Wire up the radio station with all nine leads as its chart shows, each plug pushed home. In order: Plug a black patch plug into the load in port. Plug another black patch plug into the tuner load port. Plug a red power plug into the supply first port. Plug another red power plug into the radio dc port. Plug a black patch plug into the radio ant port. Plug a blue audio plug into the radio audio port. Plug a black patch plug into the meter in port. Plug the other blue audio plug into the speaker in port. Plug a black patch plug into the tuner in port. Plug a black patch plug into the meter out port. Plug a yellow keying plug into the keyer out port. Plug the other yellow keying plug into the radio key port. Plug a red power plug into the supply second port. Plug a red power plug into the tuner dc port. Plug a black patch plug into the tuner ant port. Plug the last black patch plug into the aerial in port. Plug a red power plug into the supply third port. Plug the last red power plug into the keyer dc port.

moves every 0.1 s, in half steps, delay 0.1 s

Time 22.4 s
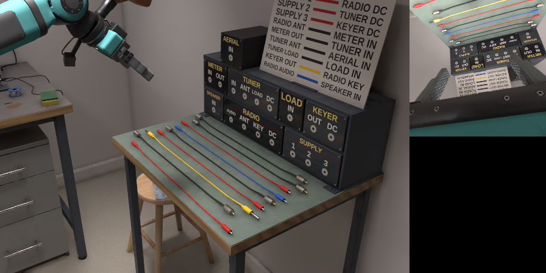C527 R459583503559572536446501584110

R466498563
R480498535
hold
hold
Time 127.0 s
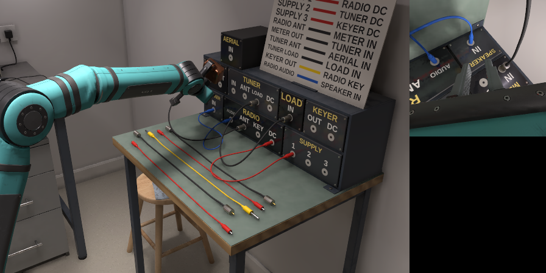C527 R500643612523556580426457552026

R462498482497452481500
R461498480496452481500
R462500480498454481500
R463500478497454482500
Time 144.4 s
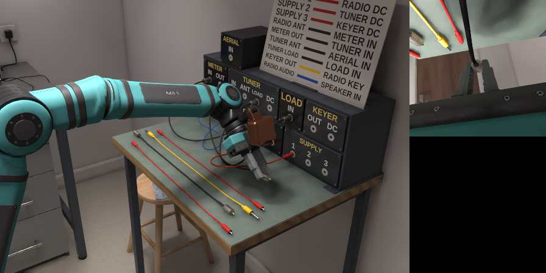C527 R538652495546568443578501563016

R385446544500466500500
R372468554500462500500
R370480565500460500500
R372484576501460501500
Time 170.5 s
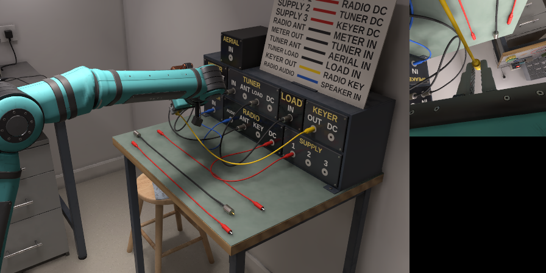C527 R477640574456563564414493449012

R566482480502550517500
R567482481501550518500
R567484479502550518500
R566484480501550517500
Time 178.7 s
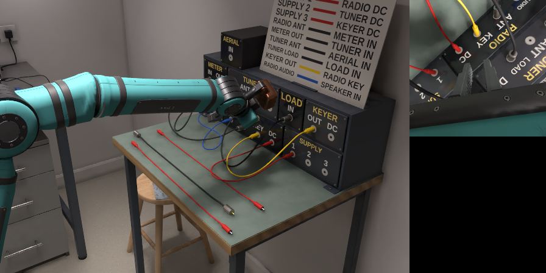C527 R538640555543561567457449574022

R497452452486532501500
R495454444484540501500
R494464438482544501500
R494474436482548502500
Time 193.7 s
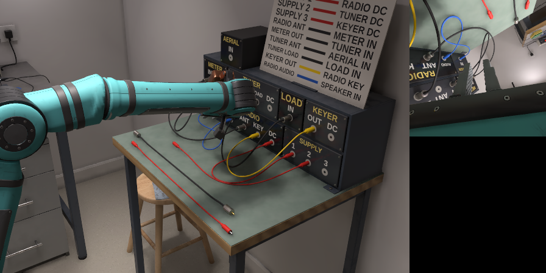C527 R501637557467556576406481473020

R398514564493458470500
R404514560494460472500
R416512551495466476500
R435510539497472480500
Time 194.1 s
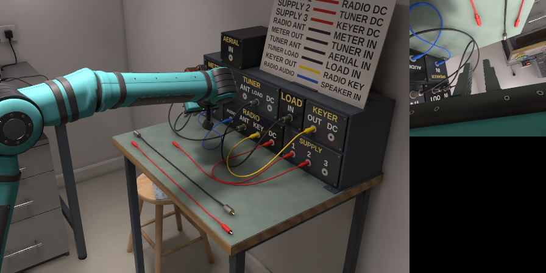C527 R485640567461565565412495453020

R459504523
hold
hold
hold
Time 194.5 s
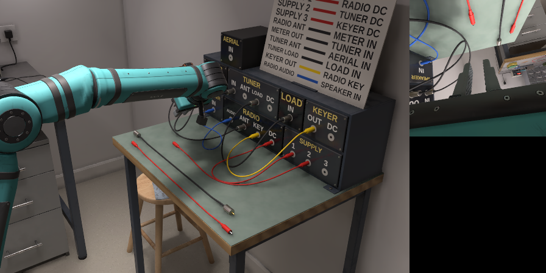C527 R479641571459568561417500445020

hold
hold
hold
R499498497
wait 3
R485522512500504500500
R474550524501508498500
R473586526
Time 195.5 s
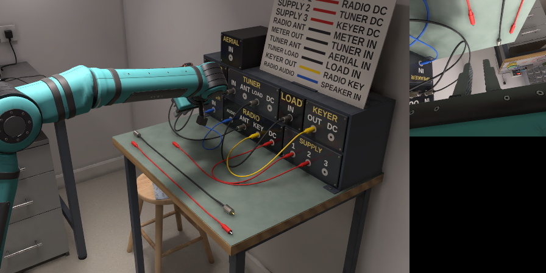C527 R479641571459568561417500445020

R481610519501506498500
R489622510500504500500
R493620507
R491600506
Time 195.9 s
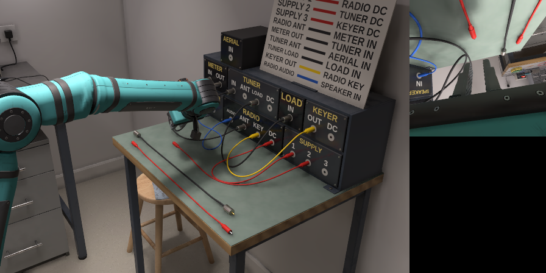C527 R476657575462568562415500448020

R493574508
R494544506
R496522502
hold
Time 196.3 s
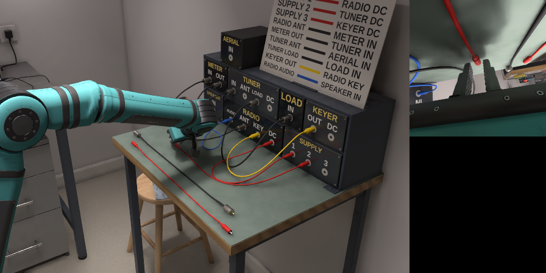C527 R475670576462568563414500448020

hold
hold
R498496499500500500479
hold
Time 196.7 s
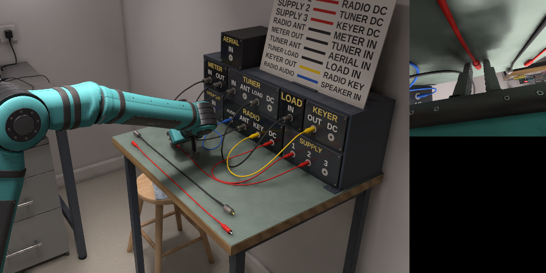C527 R475672576462568562414500448020

hold
hold
R499492497
R499466497
R499434497
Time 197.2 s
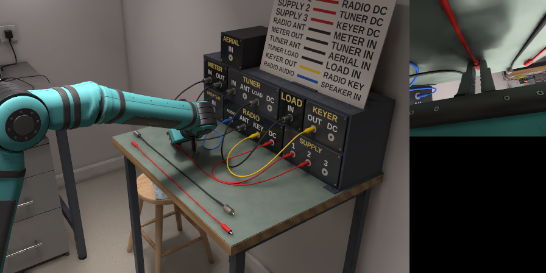C527 R474671576462568562414500448010

R498398499
R498374499
R505362499500504500500
R516362496500512500500
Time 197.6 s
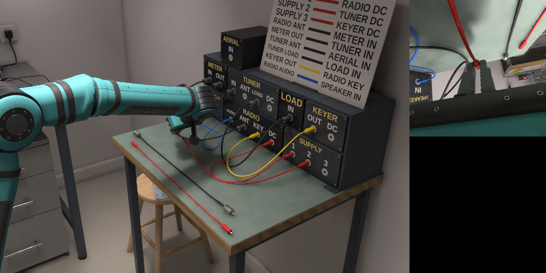C527 R475657576462568562414500448010

R533388492502524501500
R551420488503536499500
R564452487502544501500
R570470485501548498500
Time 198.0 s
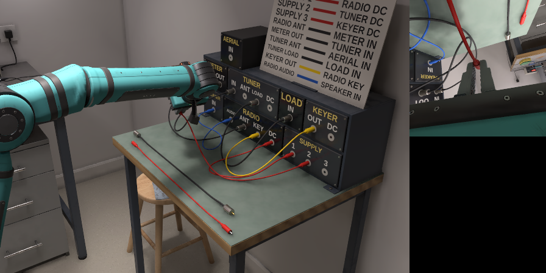C527 R480640575470568567409500459010

R571476484501550498500
R572480482501552498500
R573480482501552498500
R573482481500552500500
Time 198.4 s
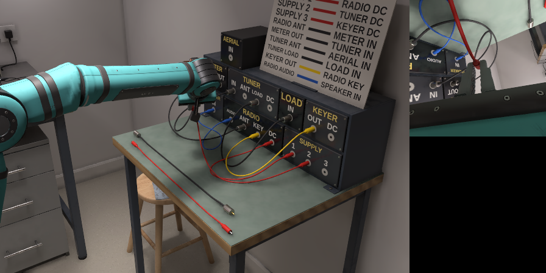C527 R491637573489568572401500485010

R573482481500550500500
R573482480500550498500
R572482479500550498500
R571482480500552498500
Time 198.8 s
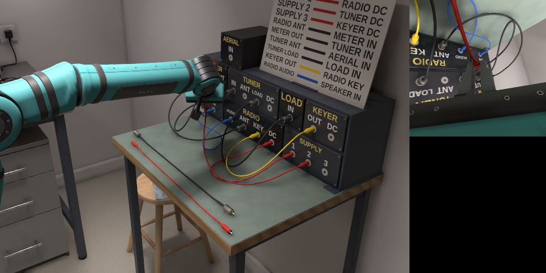C527 R503634570508568573401500511010

R572482479500552498500
R571482478500552498500
R572482477501550498500
R573482477502550499500
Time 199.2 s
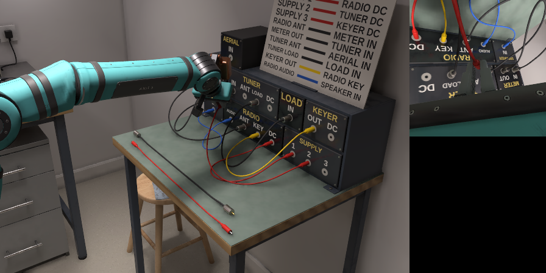C527 R514632567528568568407500538010

R571484477502550499500
R571486476500552500500
R570492476499552498500
R571498476499550498500
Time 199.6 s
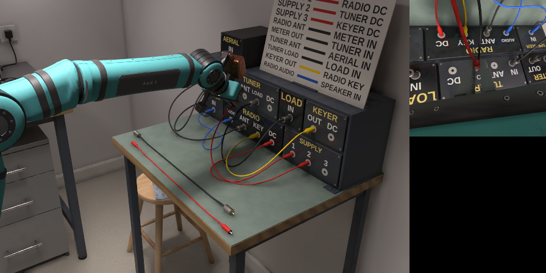C527 R525630564544568558421499561010

R577512483499548498500
R581524492499544499500
R578526504499534499500
R565524512500522500500
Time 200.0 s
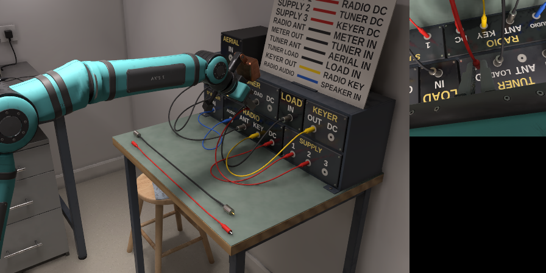C527 R537632561557568545439500579010

R543514512501512498500
R521506508
hold
hold
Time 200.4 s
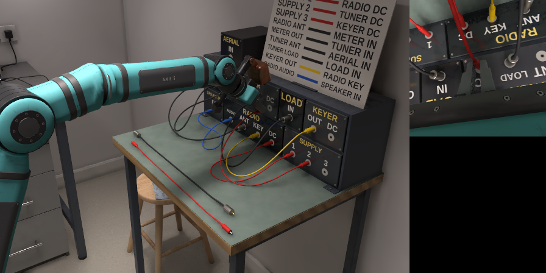C527 R544635563561568541444500583010

hold
R505500503
R510500507
R513500509
R513500509
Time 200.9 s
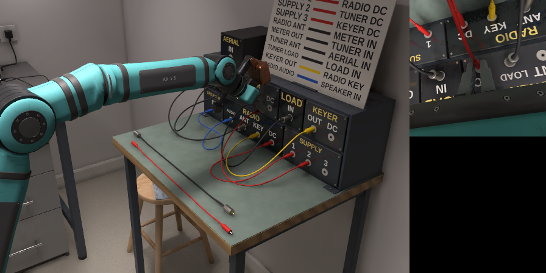C527 R545635564561568541445500583010

R512498508
R512496508
R513496506
R515496510
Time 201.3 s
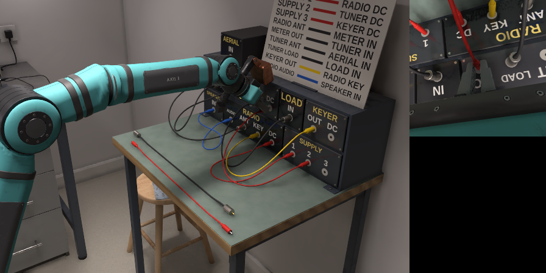C527 R547636565561568540445500583010

R517498511
R518498512
hold
hold
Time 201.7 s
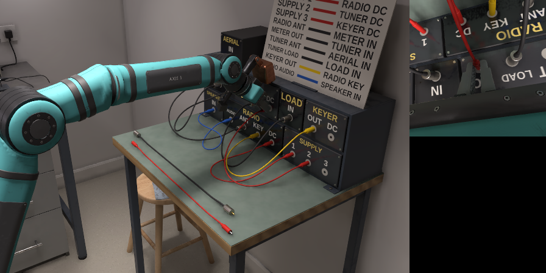C527 R548636566560569540445500583010

R507498504
R502496501
hold
hold
hold
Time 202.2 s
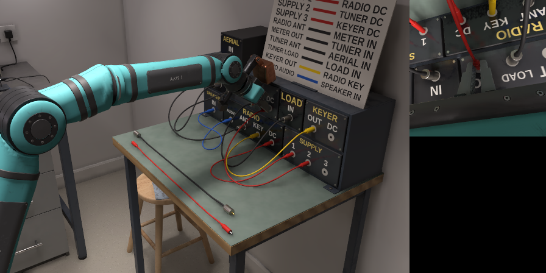C527 R548636566560569540445500583010

R498496499500500500500
hold
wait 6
R498496499500500500516
hold
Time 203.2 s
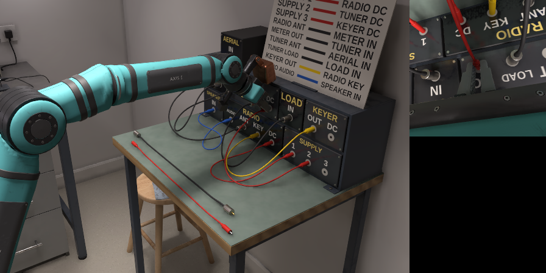C527 R548636566560569540445500583010

hold
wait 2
R484484494501498498500
R467462488502494497500
R439450490502484497500
